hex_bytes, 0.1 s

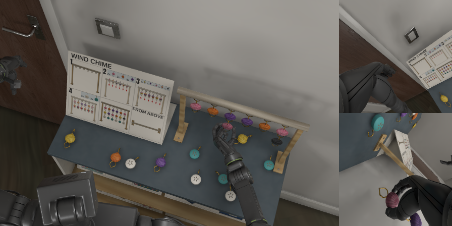R 213 1516 694, 32 -2 95, -95 1 32, 34, tips 12 16 104, 20 63 105, 5 63 105, -9 36 47, -18 35 43. L -467 1218 726, 0 100 0, -15 0 -99, 81, tips 13 10 103, 18 -89 104, 3 -90 105, -11 -90 102, -24 -88 86. Base. Camera 2455, 0 90 44, 100 0 0

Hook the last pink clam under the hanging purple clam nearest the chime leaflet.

80A7FF7FC800800800C177F37A681A80D83380D80083381A800800800800800800800800800800800800000800800800800800800800800800800800800800800800800800800
